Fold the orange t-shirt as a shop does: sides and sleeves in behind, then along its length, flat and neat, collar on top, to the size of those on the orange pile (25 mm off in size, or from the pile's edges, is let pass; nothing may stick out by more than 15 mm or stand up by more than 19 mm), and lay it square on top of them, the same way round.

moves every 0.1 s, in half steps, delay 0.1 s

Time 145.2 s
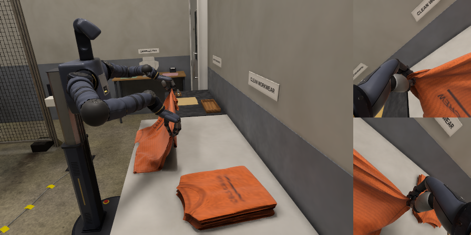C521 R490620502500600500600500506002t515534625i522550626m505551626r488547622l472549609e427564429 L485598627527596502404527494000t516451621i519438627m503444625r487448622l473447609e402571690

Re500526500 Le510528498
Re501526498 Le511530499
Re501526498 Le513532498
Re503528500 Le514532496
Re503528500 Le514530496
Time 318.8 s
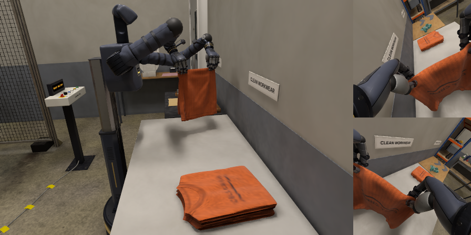C521 R511561606521598506546495412002t517534625i523551626m504552624r488547620l472549610e497496550 L552561625490599491464505593001t517459623i520442626m504444626r487450622l472450609e495553692

R506498458500480500500e484468447 L488498490499478502500
R508496457500478500500e487476442 L488496487500478500500
R506496455500478500500 L488496487500478500500
R507498454499478502500 L487498484500478500500
R510498454499478502500 L487500481500478500500
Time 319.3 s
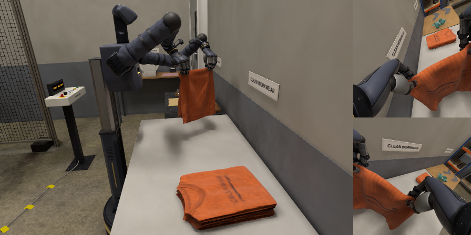C521 R513561595520597510563495423002t518534625i523551626m504552624r488547620l472549610e494491534 L549560622492599488445505583001t517459623i520442626m504444626r487450622l472450609e492555695

R512498452500478500500 L486498480500478500500
R509498452500478500500 L484498479499478502500
R509498452498478499500 L482498477499478502500
R509498452498478499500 L482498477500478500500
R509498452500480500500 L482496475500480500500
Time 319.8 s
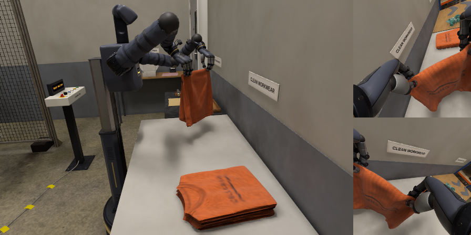C521 R515560582517598513579495438002t518534625i523551626m504552624r488547620l472549610e491493514 L545560616494599486429505570001t517459623i520442626m504444626r487450622l472450609e492555696

R509496452500480500500 L481496473500480500500
R509498452500478500500 L479498472500478500500
R506498453498480499500 L478498471500480500500
R503498453498480499500 L476498469500480500500
R505498454500480500500 L475498468500480500500
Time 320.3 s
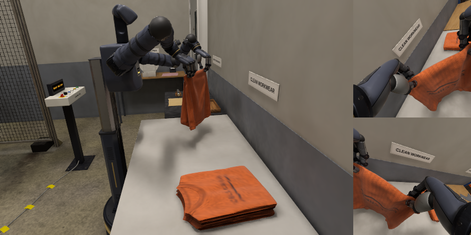C521 R518560568514598516589494455002t518534625i523551626m504552624r488547620l472549610e483498493 L540560609497599485416505554001t517459623i520442626m504444626r487450622l472450609e494555693

R505498454500482500500 L473498467499480502500e514490480
R503498453500482500500 L474498465497482500500
R499498455498482499500 L474498465500482500500
R499498457498482499500 L472498465500482500500
R499498457500482500500 L472498465500484500500
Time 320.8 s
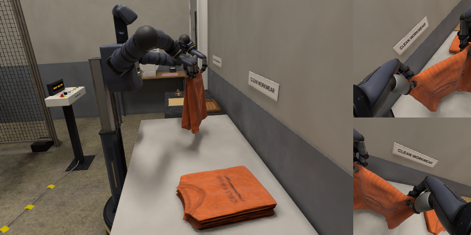C521 R519560557511598518596494471002t518534625i523551626m504552624r488547620l472549610e469507476 L534560600499599483408506539001t516459623i520443626m504444626r487450622l472450609e498553686

R499498457499484502500 L472498465500484500500
R498498459497486500500 L473498464500484500500
R497498461498486499500 L474498465500486500500
R497498463500486500500 L473498467500488500500e515478463
R497498463500486500500 L475498468498488499500e513464472
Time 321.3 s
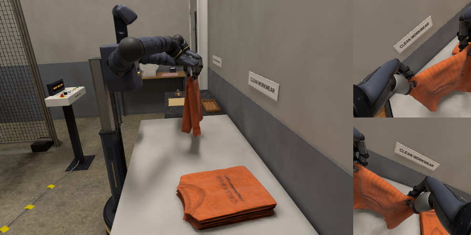C521 R518559544509598518599493488002t518534625i523551626m504552624r488547620l472549610e455516465 L526559589502599483403506522001t516459623i520443626m504444626r487450622l472450609e503551675

R496498465500488500500 L476498469498488499500e512458473
R496498468500490500500i496480491 L476498469500488500500e512456471
R495498469498490499500 L478498471499490502500e509454468
R496498471498490499500t500532486m500494498 L480498470499490502500e508456472
R496500473500490500500 L481498473500492500500e508458472
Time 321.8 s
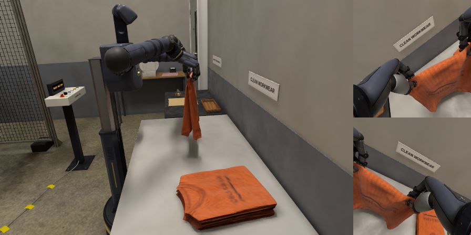C521 R517559534507598518600493499002t518534625i522550626m504551624r488547620l472549610e443524459 L519559580505598482401507511001t516459623i520443626m504444626r487450622l472450609e506540667

R495500475500492500500 L484498476500492500500e504458474
R495498478500494500500 L486498480500494500500e502468476
R497496482500494500500m501494497 L487496481498494499500e501472477
R498500490 L491500489
hold
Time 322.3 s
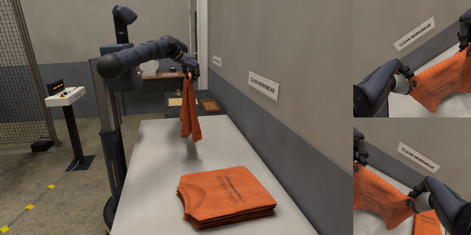C521 R516559528506598519600493506002t519534625i522550626m503551624r488547620l472549610e436529457 L516558574506598483400507505001t516459623i520443626m504444626r487450622l472450609e507530660

L500498503
hold
hold
hold
R498498499
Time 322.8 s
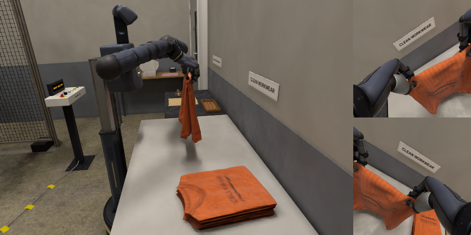C521 R516559527506598519599493507002t519534625i522550626m504550624r488547620l472549610e436530457 L515559573506598482400507504001t516459623i520443626m504444626r487450622l472450609e507530659

hold
hold
hold
hold
hold
